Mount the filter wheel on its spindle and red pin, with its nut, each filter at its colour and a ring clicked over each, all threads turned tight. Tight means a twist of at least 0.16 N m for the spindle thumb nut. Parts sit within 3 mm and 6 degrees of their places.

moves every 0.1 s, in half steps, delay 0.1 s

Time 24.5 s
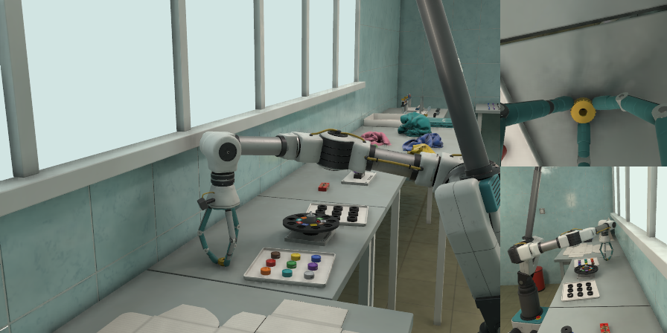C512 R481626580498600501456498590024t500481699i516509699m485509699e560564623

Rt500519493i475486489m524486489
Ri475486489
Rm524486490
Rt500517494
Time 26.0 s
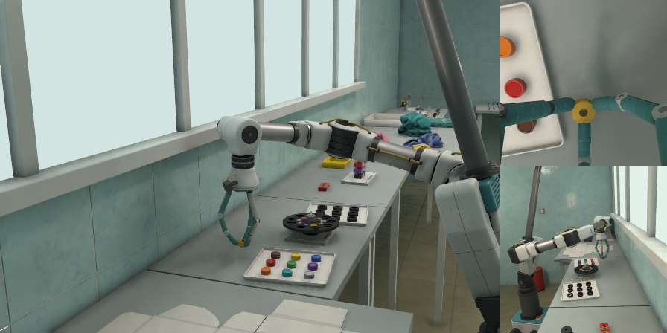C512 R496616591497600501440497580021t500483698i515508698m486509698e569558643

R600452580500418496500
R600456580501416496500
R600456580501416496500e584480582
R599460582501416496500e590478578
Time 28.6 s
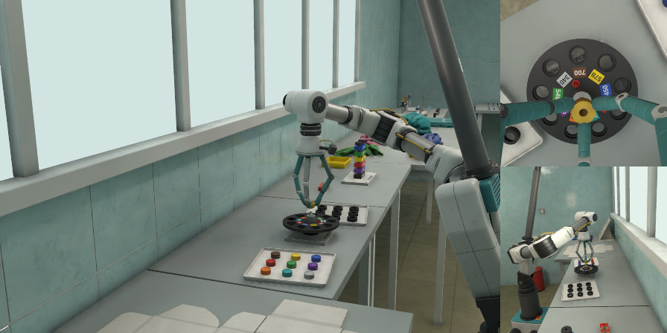C512 R543604630500600500402500480021t500482698i515508698m486509698e610557682

R503516499e507506505
R503516499
R501514498
R501512498
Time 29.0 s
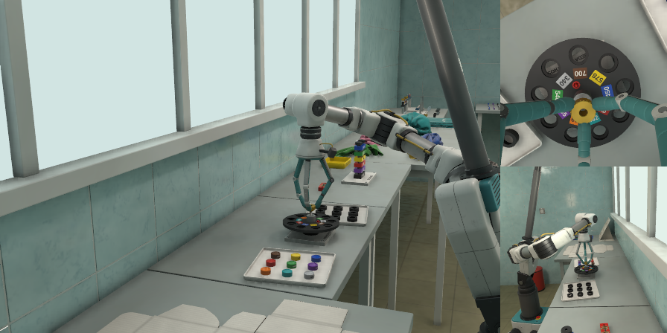C512 R543607631500600500402500481021t500482698i515508698m486509698e610558683

R501510498
R501504498
R501502498
hold
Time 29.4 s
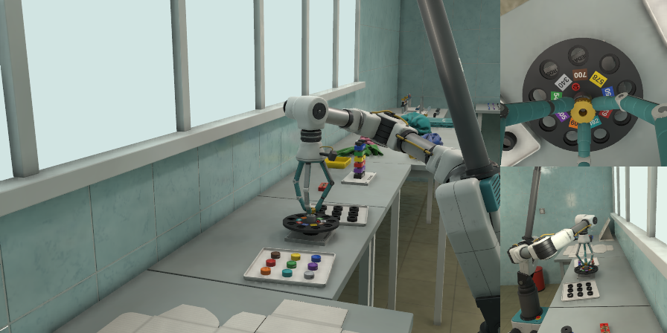C512 R543609631500600500402500480021t500482698i515508698m486509698e610559683

hold
R501500498500528500500
R501500498500558500500
R501500498500594500500
R501500498500616500500e508488501
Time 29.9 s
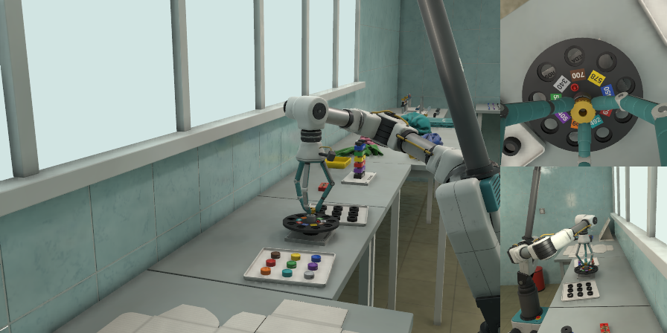C512 R543609631500600500400500493021t500482698i515508698m487509698e611558683

R501500498500628500500i473488489m524485490
R503500499500632500500
R503500499500634500500e511484500
R503500499500634500500
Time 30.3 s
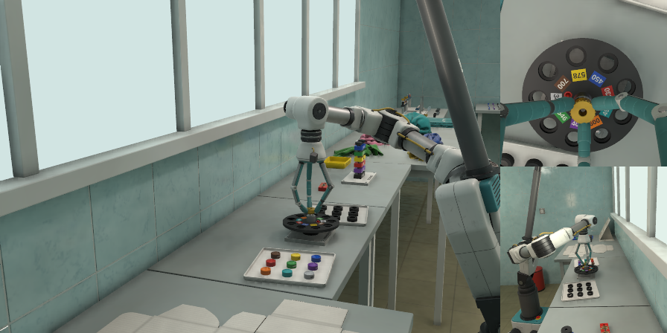C512 R543609631500600500414500551021t500482698i515508698m486509698e612556683

R503500499500634500500
R503500499500634500500e511480498
R503500497500634500500
R503500497500634500500
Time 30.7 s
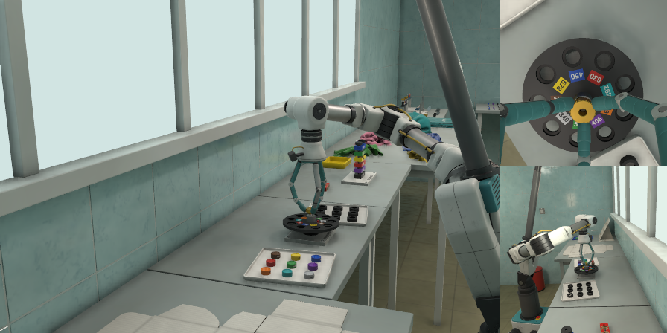C512 R543609631500600500486500599021t500482698i515508698m486508698e613553683

R503500497500634500500e510482497
R501500496500632500500
R501500496500632500500
R501500496500632500500
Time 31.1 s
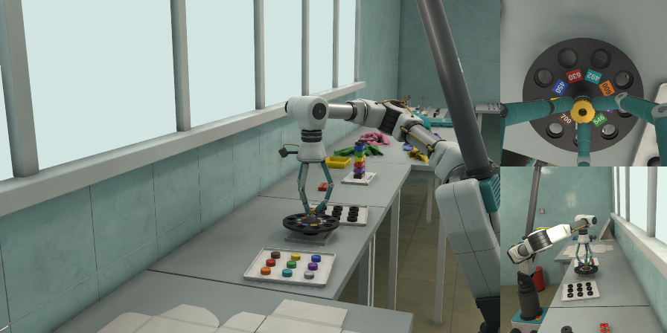C512 R543609631500600500561500579021t500482698i515508698m486508698e615548682

R501500496500632500500e510478495
R501500496500632500500
R501500496500632500500
R501500496500632500500e509478493
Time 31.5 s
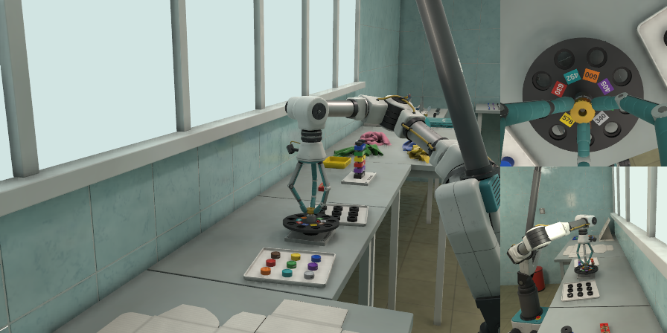C512 R543609631500600500599500514021t500482698i514508698m486508698e616544680

R501500496500634500500
R500500496502634501500
R500500496500632500500e512474492
R500500496500632500500
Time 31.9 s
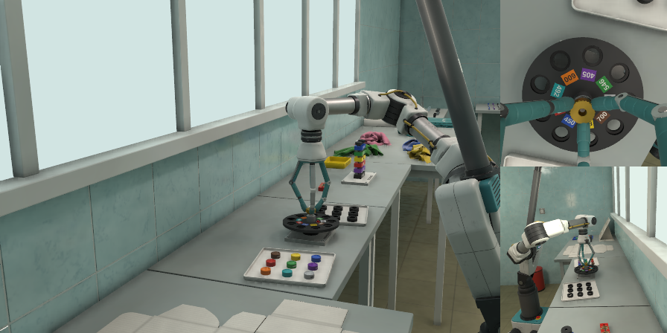C512 R543609630500600500579500439021t500482698i514508698m486508698e618540679

R499500497500632500500
R499500497502632501500
R499498497502632501500e509474488
R499500497502628501500
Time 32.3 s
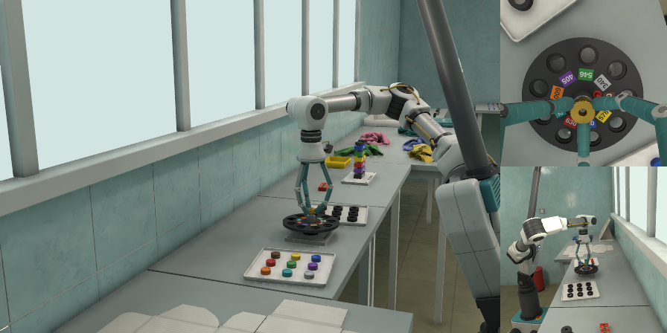C512 R543609630500600500523500403021t500482698i514508698m486508698e619535677

R501498498500610500500e509476488
R501500498500582500500t500512496i480491492m519489492
R501500498500548500500t500504499i493497498m507496498
R501500498500522500500t500499500i501500500m499500500
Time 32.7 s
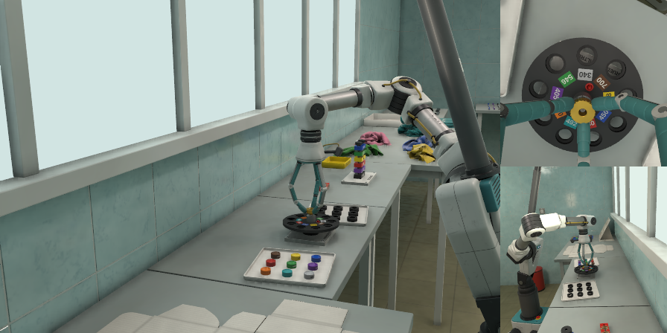C512 R543609630500600500449500414022t500482698i514508698m486509698e620530674

Rt500499500i501501500m499500500
Rt500498500i501501500m499501500
Rt500498500i501501500m499501500
hold
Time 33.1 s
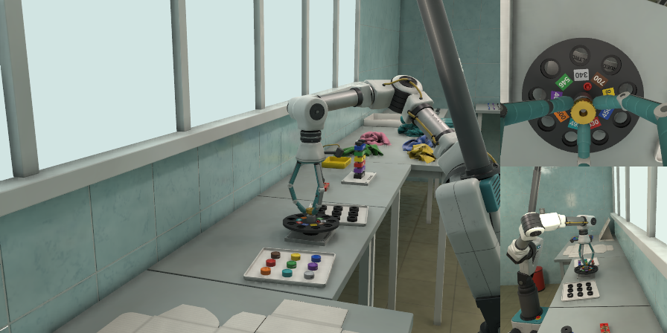C512 R543609630500600500440500420027t500480698i517509698m484510698e620530674

Rt500501500
R501496496502496501500t500499500i502501500m498501500
R501496496502472501500t500498501i503502501m497501501
R501498496500442500500m497501501
R499498497500410500500t500498501m497501501e494526515
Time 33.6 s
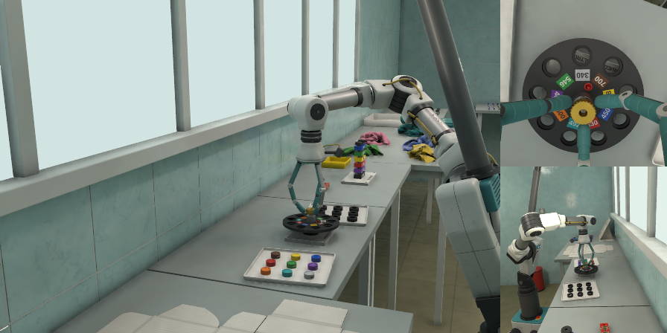C512 R543609630500600501447501415032t500477699i519511699m481511699e620530674

R500500500500388500500i501501500
R501498498500376500500
R501498496500370500500e493534519
R501498498500370500500
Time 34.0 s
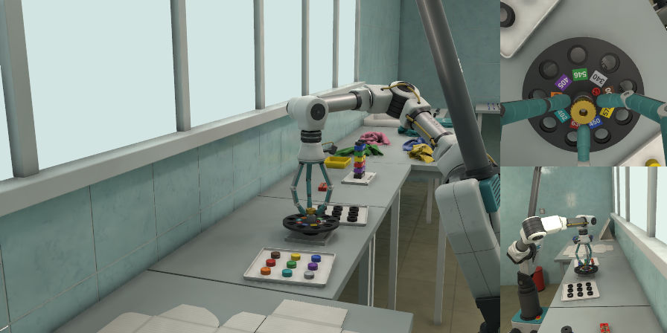C512 R543609630500600500510500400035t500476699i521512699m479512699e619534676

R501498496500368500500
R501498498502370501500e490532513
R501500498500370500500
R501498498502370501500
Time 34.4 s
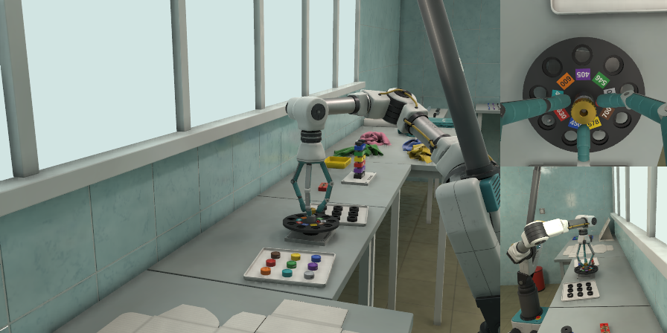C512 R543609631500600500577500436035t500476699i521512699m479512699e618539679

R501498496500370500500e491528507
R501498498500368500500
R501498496500370500500
R501498496500370500500
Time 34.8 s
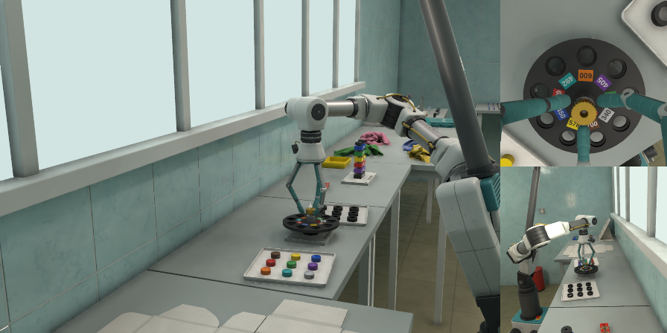C512 R543609631500600500600500498035t500476699i521512699m479512699e616544680

R501500498502370501500e491526507
R501498498500368500500
R501496498502368501500
R501498498500370500500e493522506
